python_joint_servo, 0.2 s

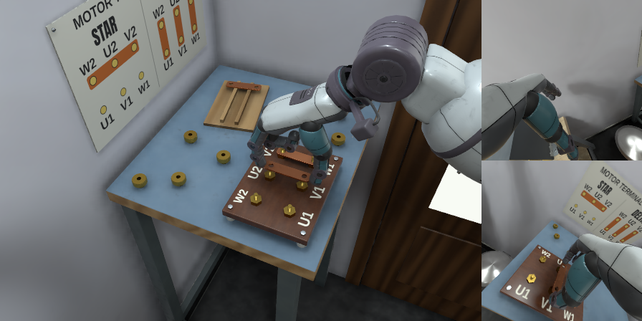R joints 21 20 2 104 20 -77 3, 670 -348 68, 1 0 -100, 100 1 1, 52, tips 22 8 153, 22 106 154, 9 54 85. L joints 61 19 -27 91 23 -95 26, 825 151 329, 0 0 -100, -100 0 0, 119, tips 21 13 152, 30 -130 154, 6 -130 154. Torso joints 554. Base. Camera 518 105 570, 33 -62 -71, -90 -43 -4
right.servo_j([0.373, 0.356, 0.038, 1.812, 0.351, -1.352, 0.044])
right.gripper.move(0.052)
right.move_thumb(0.022, 0.008, 0.153)
right.move_index(0.022, 0.106, 0.154)
right.move_middle(0.009, 0.054, 0.085)
left.servo_j([1.063, 0.333, -0.467, 1.597, 0.402, -1.663, 0.451])
left.gripper.move(0.119)
left.move_thumb(0.021, 0.013, 0.152)
left.move_index(0.030, -0.130, 0.154)
left.move_middle(0.006, -0.130, 0.154)
torso.move(0.554)
base.move(0.000, 0.000, 0.000)

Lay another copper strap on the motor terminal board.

right.servo_j([0.372, 0.350, 0.038, 1.807, 0.338, -1.346, 0.053])
right.gripper.move(0.037)
right.move_thumb(0.023, 0.013, 0.153)
right.move_index(0.022, 0.102, 0.154)
right.move_middle(0.009, 0.054, 0.086)
